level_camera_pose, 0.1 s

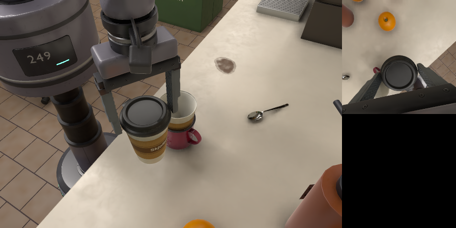R -55 354 316, 1 100 -1, -90 0 -44, 94. Camera 582, -2 75 66, 100 3 0
R486589329501600499410500456094

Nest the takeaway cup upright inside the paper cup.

R490580337500600500410500456090
